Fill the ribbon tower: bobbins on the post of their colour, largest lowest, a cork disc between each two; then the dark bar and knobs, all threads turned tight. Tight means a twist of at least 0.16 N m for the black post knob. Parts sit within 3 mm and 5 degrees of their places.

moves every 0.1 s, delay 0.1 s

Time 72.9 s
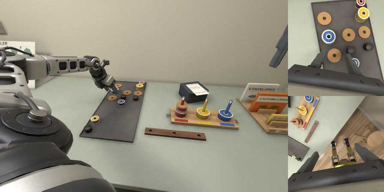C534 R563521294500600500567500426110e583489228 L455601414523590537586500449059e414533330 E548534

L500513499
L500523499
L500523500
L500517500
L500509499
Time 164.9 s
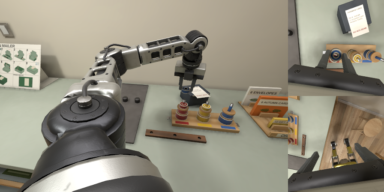C532 R581522267500600500536500407110e576489198 L554576382510597522591501458037e478537358 E569533

Re500499499 L554502483500518499500e543499499
L553504483501518499500
L553505482501517499500
L552505481500517500500
L550506482500516500500
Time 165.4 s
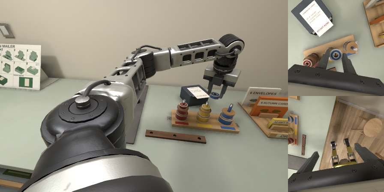C532 R581522267500600500536500407110e576489198 L583578372517597518572500431037e503537355 E569533

L544506484500515499500
L526504490500509499500
L508501496
L500500500
hold
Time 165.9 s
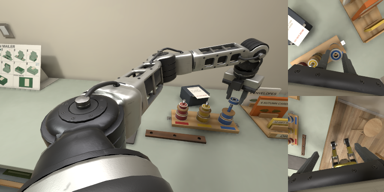C532 R581522267500600500536500407110e576489198 L595580367520597515562500421037e513538351 E569533

hold
hold
L500504501
L500509501
L500511501
L500510500
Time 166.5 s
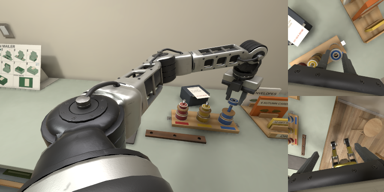C532 R581522267500600500536500407110e576489198 L595583367520597515562500421037e513539351 E569533

L500510500
L500509500
L500506500
hold
hold
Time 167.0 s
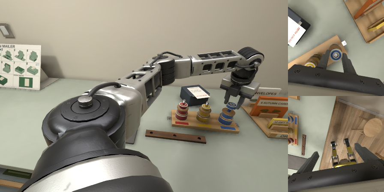C532 R581522267500600500536500407110e576489198 L595587367520597515562500421037e513540351 E569533

hold
L500508500
L500515500
L500515500
L500509500
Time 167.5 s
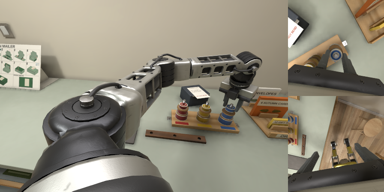C532 R581522267500600500536500407110e576489198 L595592367519597515562500421037e513542351 E569533

L500504500
L500501500500500500511
hold
hold
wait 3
L497486498
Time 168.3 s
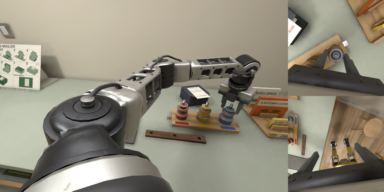C532 R581522267500600500536500407110e576489198 L595593368519597515562500421048e513543351 E569533

L492473495500501500500
L479471492500504500500
L465479490500507500496
L456488489500510500500
L451496488500513501500
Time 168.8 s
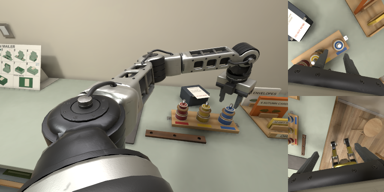C532 R581522267500600500536500407110e576489198 L584581364521597514556500417044e498539356 E569533

L450500488499516501500
L453502489499518500500
L458507490500518500500
L461512489500518501500
L462519488499518501500
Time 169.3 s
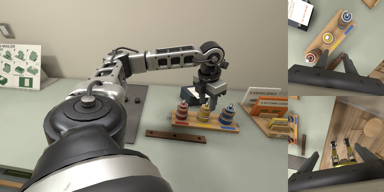C532 R581522267500600500536500407110e576489198 L559582358524597508528501404044e472538358 E569533

L462524487499518501500
L462528486500518501500
L463530485500518500500e463495489
L465529486499517500500e467496488
L469525488499514500500e474496489
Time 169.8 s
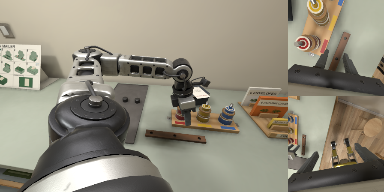C532 R581521267500600500536500407110e576489198 L538596350525597499493501400044e451535352 E569533

L482515493500508500500
L494505497500503500500
hold
hold
L502509501500500500496
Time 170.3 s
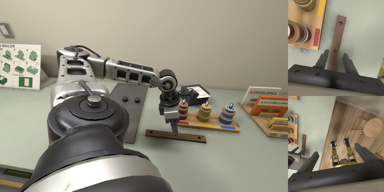C532 R581522267500600500536500407110e576489198 L532601348525597496483500401044e447534350 E569533

L504518501
L503522501
L501520501500499500500
L500516500
L500511499
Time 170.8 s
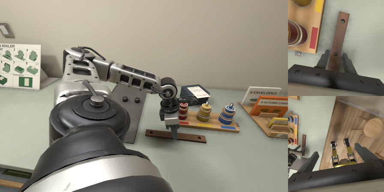C532 R581522267500600500536500407110e576489198 L533611348524597496483500401040e451535352 E569533

L500506500
hold
hold
L500500500500500500460
hold
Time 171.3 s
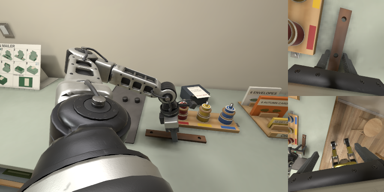C532 R581522267500600500536500407110e576489198 L533613348525597496483500401040e451535352 E569533

hold
hold
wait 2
L501485500
L503470502
L510461507
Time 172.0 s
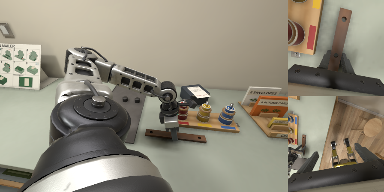C532 R581522267500600500536500407110e576489198 L533609348525597496484500401031e450534352 E569533

L520459512
L527461517
L531464520
L535467523
L537472525
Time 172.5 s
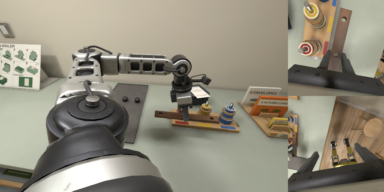C532 R581522267500600500536500407110e576489198 L546588357524597496483500401031e463537356 E569533

L540480527
L542489527e546501506
L540496524e544499503
L534501519
L520502510
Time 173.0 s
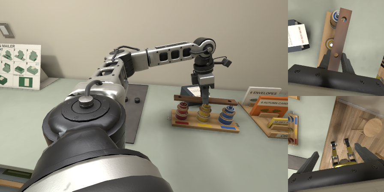C532 R581522267500600500536500407110e576489198 L567580370524597495483499401031e486538358 E569533

hold
hold
L499501501
hold
L499503501
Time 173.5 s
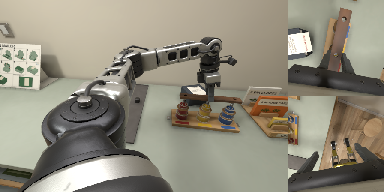C532 R581521267500600500536500407110e576489198 L571580371525597496483500401031e488538358 E569533

L499505500500500499500
L499507500
L499509500
L500509500
L500509500
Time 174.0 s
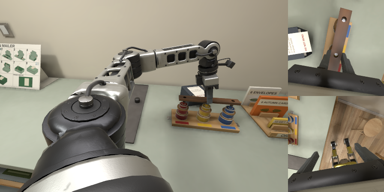C532 R581521267500600500536500407110e576489198 L570584372525597496483500401032e486539358 E569533

L500509500
L500508500
hold
L500503500
hold
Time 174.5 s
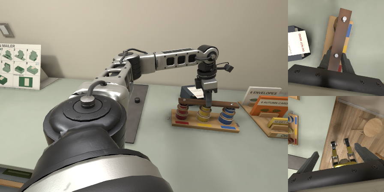C532 R581521267500600500536500407110e576489198 L570587372526597496483500401031e486540358 E569533

hold
L500500500
L501497499
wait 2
L500499500
L500499500499500499500
hold
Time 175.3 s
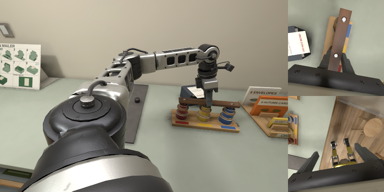C532 R581521267500600500536500407110e576489198 L571586371525597496483500401031e486539358 E569533

L500500500500500500500
L500500500
L500501500
L499502500
L499504500
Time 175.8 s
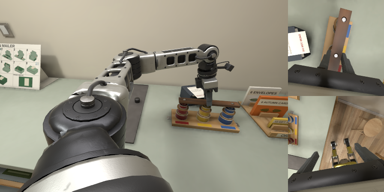C532 R581521267500600500536500407110e576489198 L571586371526596495483500401031e486539358 E569533

L500504500
hold
L500501500
hold
hold
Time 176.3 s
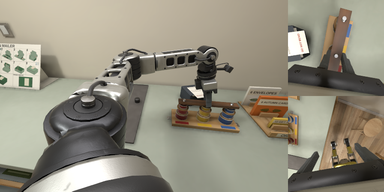C532 R581521267500600500536500407110e576489198 L570588371526597495483500401031e486540358 E569533

L500504500
L500507500
L500506501
hold
hold
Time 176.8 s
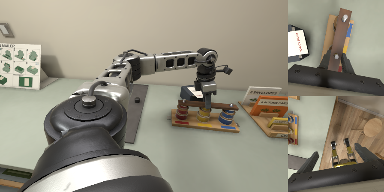C532 R581521267500600500536500407110e576489198 L571590372526597496483500401031e486540358 E569533

hold
L500501500500500500512
hold
hold
hold
L499491500
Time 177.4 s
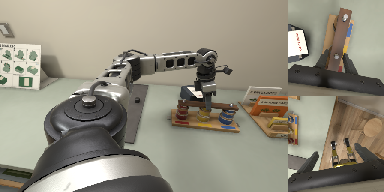C532 R581521267500600500536500407110e576489198 L570590371526597496483500401043e486540358 E569533

L498478501
L490473507500496501500
L475480518501489502500
L463489525501485503495
L459496527500483504500
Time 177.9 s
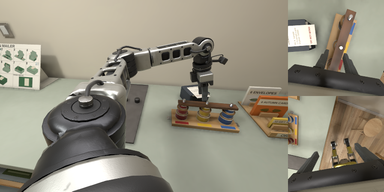C532 R581521267500600500536500407110e576489198 L561580378524597500497501400040e479537358 E569533

L460500526499482504500
L461503525499482504500
L462504522499483504500
L464505518499483504500
L465508516499482505500
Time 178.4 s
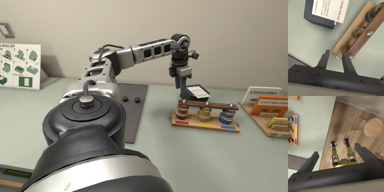C532 R581521267500600500536500407110e576489198 L540581391516599505530500405038e467537357 E569533

L464511516499482505500
L462514517498482504500
L459517518498482503500
L457519518498483503500
L455520519498483503500
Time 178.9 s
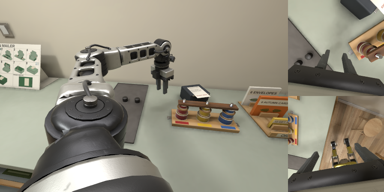C532 R581521267500600500536500407110e576489198 L518589401507600505561500420038e457536354 E569533

L455520519497483503500
L456521519497483503500
L457521519498484503500
L459520518498485502500
L470514513498489501500
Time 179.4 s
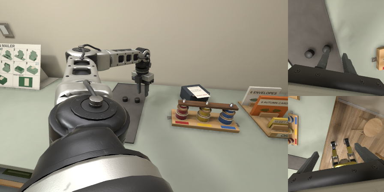C532 R581521267500600500536500407110e576489198 L494601411501600501582500443038e452535353 E569533

L486506506499495501500
hold
L500500500
hold
L500506500
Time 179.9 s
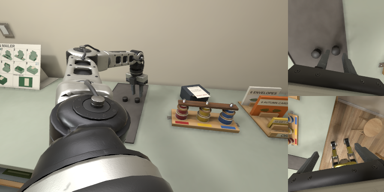C532 R581521267500600500536500407110e576489198 L490602413500600500585500447038e452535353 E569533

L500517498
L500521498
L500518499
L500511500
hold
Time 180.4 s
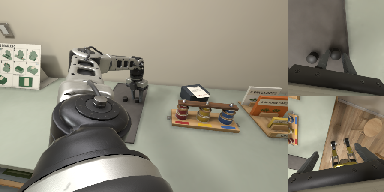C532 R581521267500600500536500407110e576489198 L490611412500600500585500447038e454536353 E569533

L500501500
L500500500500499500484
hold
hold
hold
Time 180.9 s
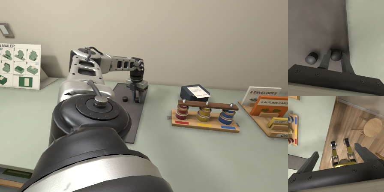C532 R581521267500600500536500407110e576489198 L490611412500600500585500447031e454536353 E569533

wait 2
L501484500
L506469499
L520467497500498500500
L537472495500496500500
L548477494500495500500
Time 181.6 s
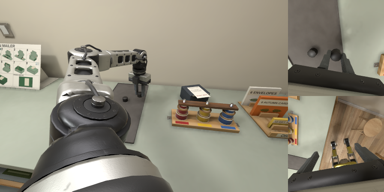C532 R581521267500600500536500407110e576489198 L499598411500600500586500450031e455536354 E569533

L551480492500494500500
L551482491500493500500
Re500500499 L551483490500492500500e534500508
L552483489500492500500
L552482488500492500500
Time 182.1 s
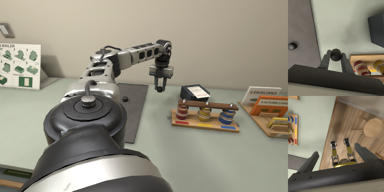C532 R581521267500600500536500407110e576489198 L527587406500600500593500462031e473537358 E569533

L550485485500491500500
L550486483500490500500
L550489480500488500500
L550491477500487500500
L548493474500487500500
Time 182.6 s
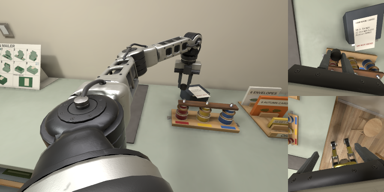C532 R581521267500600500536500407110e576489198 L555581395499600500598501482031e495536357 E569533

L547495472500487499500
L546497470500486499500
L546499469500486500500
L545500468500486500500
L544501468500485500500
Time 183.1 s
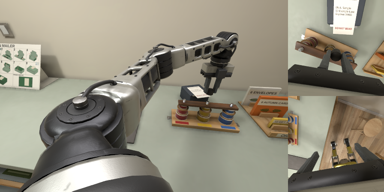C532 R581521267500600500536500407110e576489198 L580579379500600500600500508031e515535351 E569533

L541502469500486500500
L536502472501488500500
L522501483501493499500
L507500494500497499500
hold
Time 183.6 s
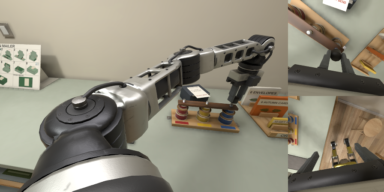C532 R581521267500600500536500407110e576489198 L595580367500600501597500526031e527534342 E569533

hold
L500505500
L500510501
L500512501
L500510501
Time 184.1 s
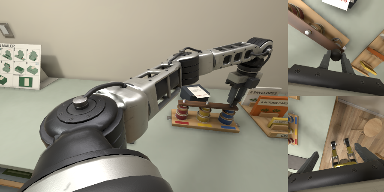C532 R581521267500600500536500407110e576489198 L595583367500600500597500526031e527536342 E569533

L500506500
hold
hold
L500502500500523501500
L500502500500546501500
L500502500500554500500
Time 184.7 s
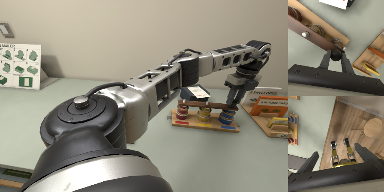C532 R581521267500600500536500407110e576489198 L595584368500600500600500503031e528536342 E569533

L500502500500554500500
L500502500500554500500
L500502500500555501500
L500502500500555501500
L500502500500554500500
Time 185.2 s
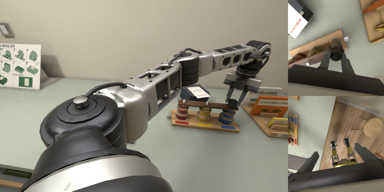C532 R581521267500600500536500407110e576489198 L595584368500600500556500417031e528536342 E569533

L500502500500554500500
L500502500500555500500
L500502500500555500500
L500502500500555500500
L500502500500555500500
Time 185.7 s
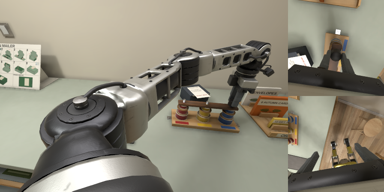C532 R581521267500600500536500407110e576489198 L595584368500600500459500409031e527536343 E569533

L500502500500554500500
L500502500500554500500
L500502500500555500500
L500502500500555500500
L500502500500555500500
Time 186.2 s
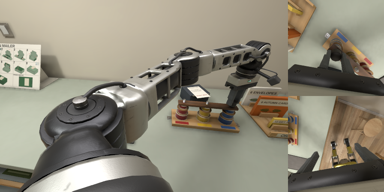C532 R581521267500600500536500407110e576489198 L595584368500600500401500487031e527535343 E569533

L500502500500555500500
L500502500500554500500
L500502500500554500500
L500502500500551500500
L500502500500533500500
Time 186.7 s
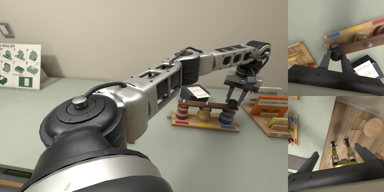C532 R581521267500600500536500407110e576489198 L595584368500600500436500577031e527535342 E569533

hold
hold
hold
L500502500500500500510
L500502500500496500509
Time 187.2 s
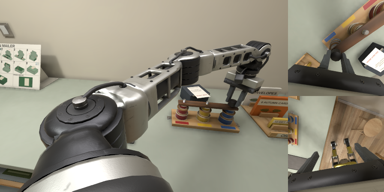C532 R581521267500600500536500407110e576489198 L595584368500600500452500587033e527535343 E569533

L500501500500477500500
L500499500500456500500
L500499500500447500500
L500500500500445500500
L500500500500445500500
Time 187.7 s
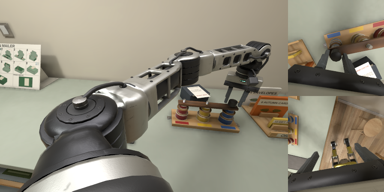C532 R581521267500600500536500407110e576489198 L595585367500600500408500540040e527535342 E569533

L500500500500445500500
L500500500500444500500
L500500500500444500500
L500500500500445500500
L500500500500445500500
